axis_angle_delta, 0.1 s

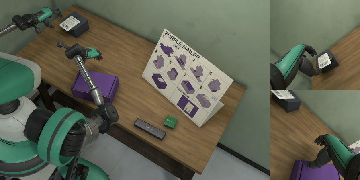R 540 27 892, -3 -1 -100, 99 -11 -3, 81, tips 15 -2 124, 21 95 126, 4 94 125, -13 95 122, -28 95 107. L 681 312 953, 48 -14 -86, -83 24 -50, 56, tips 15 -11 124, 23 -82 125, 6 -82 125, -10 -40 66, -21 -39 60. Base. Camera -225 -593 2103, 49 23 -84, 42 -91 0

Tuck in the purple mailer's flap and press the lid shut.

right position: 1.7 1.4 -0.1; rotation: 0.07 -0.15 -0.99 3.0; gripper: 7.9; thumb: 0.2 0.3 0.1; index: 0.0 0.0 0.0; middle: 0.0 0.0 0.0; ring: 0.0 0.0 0.0; little: 0.1 0.0 -0.1
left position: 0.0 0.0 0.0; gripper: 5.6; thumb: 0.0 0.0 0.0; index: 0.0 0.0 0.0; middle: 0.0 0.0 0.0; ring: 0.0 0.0 0.0; little: 0.1 0.0 0.0
